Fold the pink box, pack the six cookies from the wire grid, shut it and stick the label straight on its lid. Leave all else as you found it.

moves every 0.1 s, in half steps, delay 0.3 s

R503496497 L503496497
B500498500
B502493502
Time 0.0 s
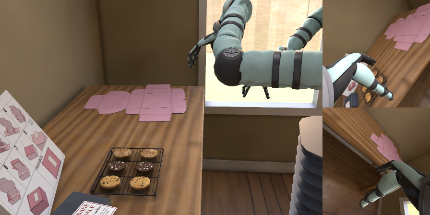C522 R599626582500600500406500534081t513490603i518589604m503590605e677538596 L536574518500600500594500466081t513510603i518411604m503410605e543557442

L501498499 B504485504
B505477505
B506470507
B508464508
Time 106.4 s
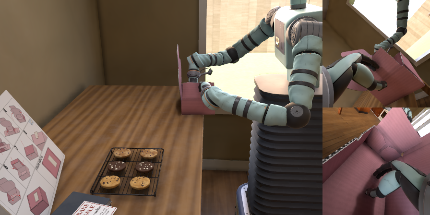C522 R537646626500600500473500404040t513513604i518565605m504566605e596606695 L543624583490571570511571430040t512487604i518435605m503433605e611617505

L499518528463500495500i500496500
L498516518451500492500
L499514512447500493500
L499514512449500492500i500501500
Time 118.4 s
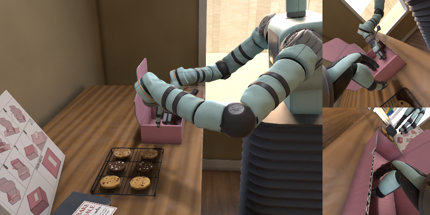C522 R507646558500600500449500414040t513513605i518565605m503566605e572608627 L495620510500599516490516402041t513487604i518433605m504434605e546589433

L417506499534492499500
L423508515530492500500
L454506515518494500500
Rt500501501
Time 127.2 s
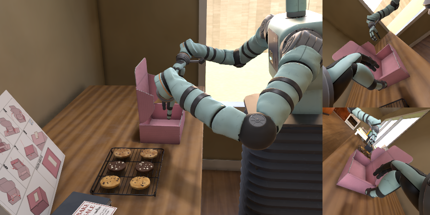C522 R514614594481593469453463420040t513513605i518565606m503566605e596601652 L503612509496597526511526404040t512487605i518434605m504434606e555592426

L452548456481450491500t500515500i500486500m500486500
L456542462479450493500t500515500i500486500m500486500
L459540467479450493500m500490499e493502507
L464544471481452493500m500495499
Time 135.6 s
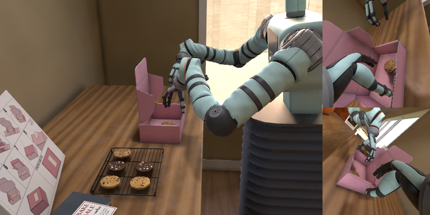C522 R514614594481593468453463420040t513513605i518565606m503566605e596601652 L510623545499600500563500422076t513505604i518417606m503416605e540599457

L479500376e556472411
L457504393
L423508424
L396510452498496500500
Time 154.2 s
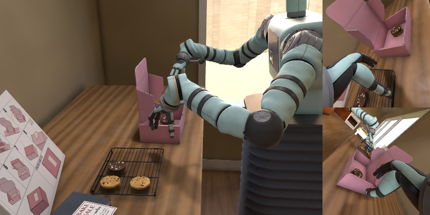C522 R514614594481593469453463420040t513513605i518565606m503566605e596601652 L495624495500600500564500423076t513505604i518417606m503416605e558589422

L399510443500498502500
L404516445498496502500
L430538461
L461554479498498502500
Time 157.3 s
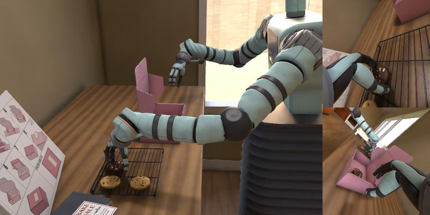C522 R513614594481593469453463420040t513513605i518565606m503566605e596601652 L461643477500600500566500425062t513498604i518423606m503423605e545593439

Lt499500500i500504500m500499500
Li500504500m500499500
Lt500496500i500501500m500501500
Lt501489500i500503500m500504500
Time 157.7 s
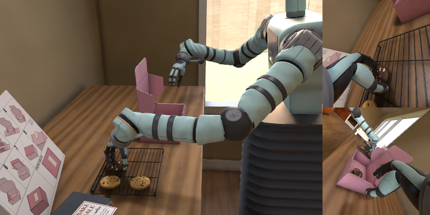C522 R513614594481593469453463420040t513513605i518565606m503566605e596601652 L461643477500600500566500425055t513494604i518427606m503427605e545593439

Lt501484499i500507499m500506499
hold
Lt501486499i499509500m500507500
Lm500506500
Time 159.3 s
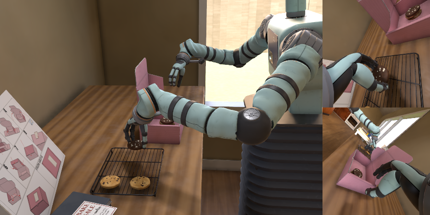C522 R514614594481593469453463420040t513513605i518565606m503566605e596601652 L480627487499600500565501424052t513493605i517429606m503427606e552589427

L578484596502502498500e478524533
L548488614e452530563
L523492624e438532589
L509500626e440530603
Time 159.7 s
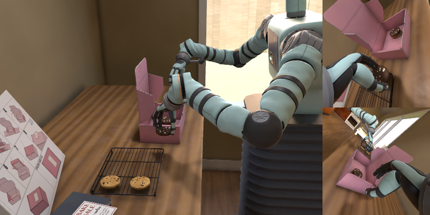C522 R514614594481593469453463420040t513513605i518565606m503566605e596601652 L502623503499600500564501423052t513493605i517429606m503427606e557589423

L503508621e452526606
L484534589t499485499i500508499m501506499e476528586
L463562554e496532561
L463572525e507532539
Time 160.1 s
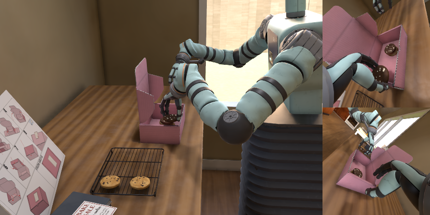C522 R513614594481593469453463420040t513513605i518565606m503566605e596601652 L507623530500600500564500423052t513493605i517429606m503427606e546596440

L475568510
L488562502
L495552497
L499530496
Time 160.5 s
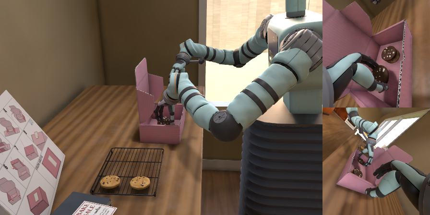C522 R513614594481593469453463420040t513513605i518565606m503566605e596601652 L500637541500600500563500423052t512493605i518429605m504427605e543602455

L502510498500500500500t502485499
hold
hold
hold
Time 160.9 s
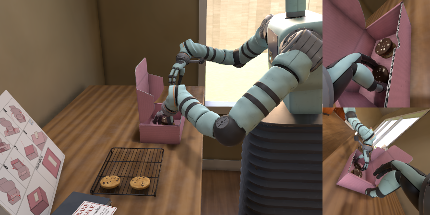C522 R513614594481593469453463420040t513513605i518565606m503566605e596601652 L499646541500600500563500423052t512493605i518429605m504427605e546606457

hold
L501496496
hold
L501498496
hold
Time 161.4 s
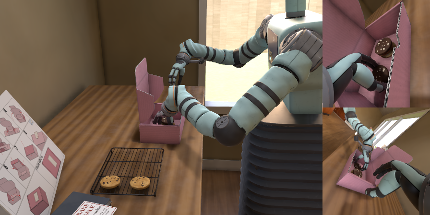C522 R513614594481593469453463420040t513513605i518565606m503566605e596601652 L499646541500600500563500423052t513493605i518429605m504427605e546606457

hold
hold
Lt500492500i500504500m500503500
Lt500499500i500501500m500501500
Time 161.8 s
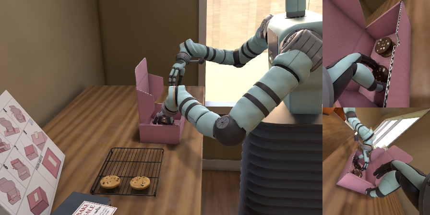C522 R513614594481593469453463420040t513513605i518565606m503566605e596601652 L499646541500600500563500423052t513493605i518429605m504427605e546606456

Lt500501500i500499500m500499500
Lt500501500i500498500m500498500
Lt500502500i500498500m500497500
Lt500502500i500497500m500497500
Lt500507500i500492500m500493500
Lt500509500i500490500m500492500
hold
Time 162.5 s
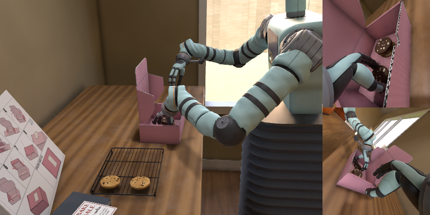C522 R513614594481593469453463420040t513513605i518565606m503566605e596601652 L499646541500600500563500423056t513495605i518427605m504425605e546606456

hold
hold
hold
L502480498
L504448497
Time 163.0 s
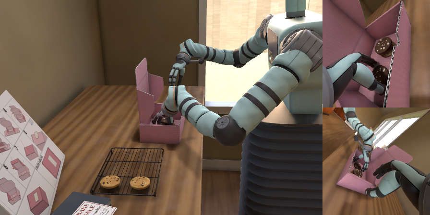C522 R513614594481593469453463420040t513513605i518565606m503566605e596601652 L499646541500600500563500423076t513505605i518416605m503417605e546606456

L515422494
L534408485
L542414466
L537436432
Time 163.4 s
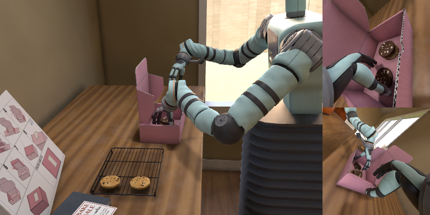C522 R513614594481593468453463420040t513513605i518565606m503566605e596601652 L499639540500600500563500423076t513505605i518416605m503416605e545604456

L523462404
L507484388
L493496380e554474410
L487502379e561474417
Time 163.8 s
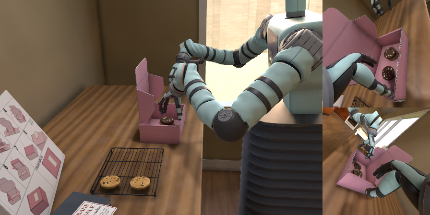C522 R513614594481593468453463420040t513513605i518565606m503566605e596601652 L506624533499600500563501423076t513505605i518416605m503416605e544597446

L482504383
L470506387
L458508389500498500500
L451508392
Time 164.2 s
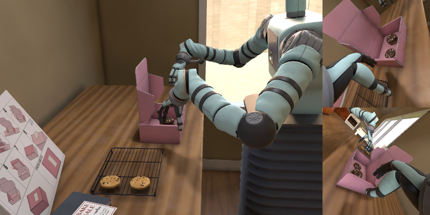C522 R513614594481593468453463420040t513513605i518565606m503566605e596601652 L505623504500600501563501423076t513505605i518416605m503416605e555591426

L449508394498496500500e518488483
L447510396
L449510396
L449510396498498500500
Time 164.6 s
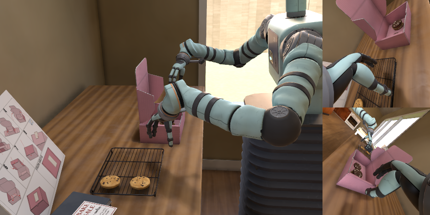C522 R513614594481593469453463420040t513513605i518565606m503566605e596601652 L495625480500600501564501423076t513505605i518416605m503416605e564584415

L457522411
L472548441498498500500
L486554470
L497528490
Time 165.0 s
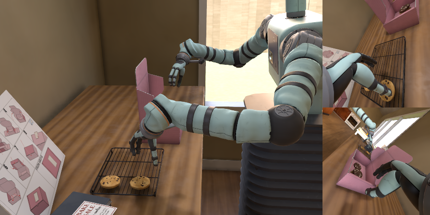C522 R513614594481593469453463420040t513513605i518565606m503566605e596601652 L483628458500600501565500424076t513505605i518416605m503416605e566583414

hold
hold
hold
hold
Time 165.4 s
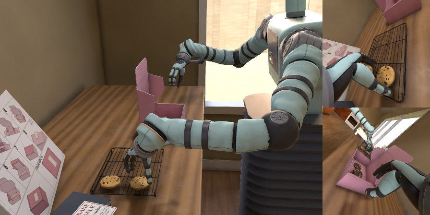C522 R513614593481593469453463420040t513513605i518565606m503566605e596601652 L480637451501600501566500425076t513505605i518416605m503416605e564587417

hold
L501498504
hold
hold
hold
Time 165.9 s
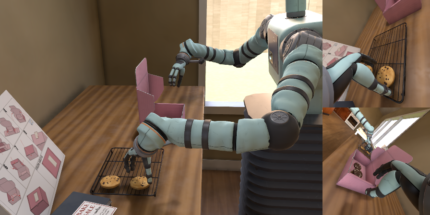C522 R513614594481593469453463420040t513513605i518565606m503566605e596601652 L480637452500600500566500425076t513505605i518416605m503416605e565587417

L504514501t500496500i500505500m500505500
L506530501500500502500
L506526501i500505500
L504514499t499497500i500505500m500505500
L502504500t499496500i500505500m500505500
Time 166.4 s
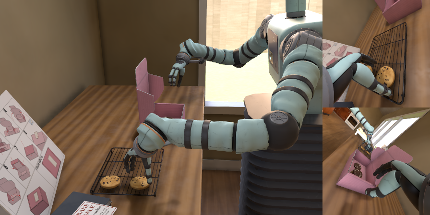C522 R513614594481593469453463420040t513513605i518565606m503566605e596601652 L480637452500600500566500425076t513505605i518416605m503417605e564588417

Li500505500m500505500
Lt500497500i500505500m500505500
Lt500497500i500505500m500505500
Lt500497500i500505500m500505500
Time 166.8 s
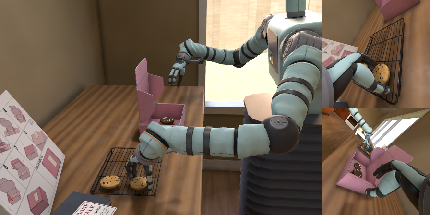C522 R513614594481593469453463420040t513513605i518565606m503566605e596601652 L481643452500600500566500425062t513499605i518424605m504424605e565591418

Lt500501500i499500500m500505500
Lt500498500i500501500m500501500
Lt500492500i500504500m500501499
Lt501485500i500508499m500502499
Li500509499m500504499
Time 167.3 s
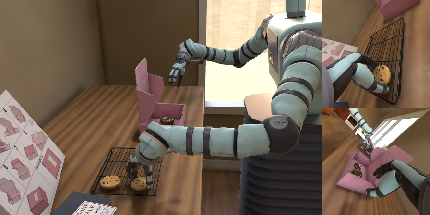C522 R513614594481593469453463420040t513513605i518565606m503566605e596601652 L481643452500600500566500425055t513498605i518429605m504430606e565591418

Lt501486499i500510499m500506499
hold
hold
hold
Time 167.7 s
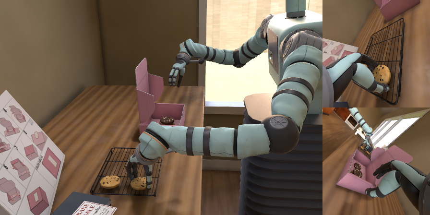C522 R513614594481593469453463420040t513513605i518565606m503566605e596601652 L481643452500600500566500425053t513496605i518430605m503430605e565591418

hold
L505460507
L511426519
L530432554
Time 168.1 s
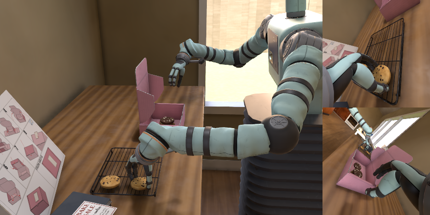C522 R513614594481593469453463420040t513513605i518565606m503566605e596601652 L481643452500600500566500425053t513496604i518431605m503430605e565591418

L549452590
L558466609502502500500e498498500
L559472617502504500500e491508509
L559476617e480510517
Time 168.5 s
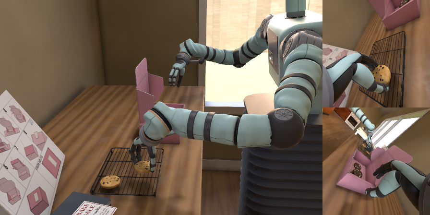C522 R513614593481593469453463420040t513513605i518565606m503566605e596601652 L485631460499600499566500425053t513496604i518431605m503430605e566585415

L559478617502502498500e471516524
L555480618502504498500e461524538
L545482621e449530554
L532486627e439534571
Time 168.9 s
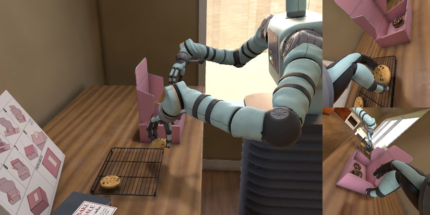C522 R513614594481593469453463420040t513513605i518565606m503566605e596601652 L496626482499600500565500424053t513496604i518431605m503430605e565585415

L522490630e433536588
L514492629e435532600
L507500624
L484524601
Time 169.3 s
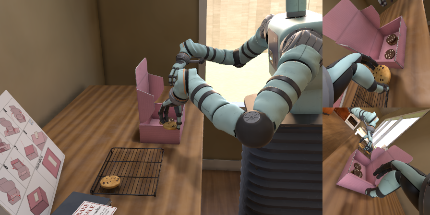C522 R513614594481593469453463420040t513513605i518565606m503566605e596601652 L506623509500600500564500423053t513496604i518431605m503430605e554591427

L461550572
L461562538
L472564514
L486562502
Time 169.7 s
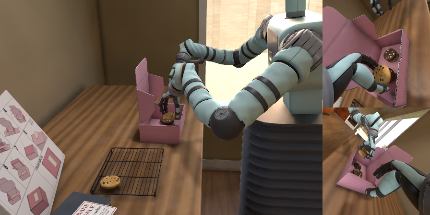C522 R513614594481593469453463420040t513513605i518565606m503566605e596601652 L504627537501600500563499423053t513496604i518431605m503430605e542597449

L495552497
L499530494
hold
L499500496500500502500
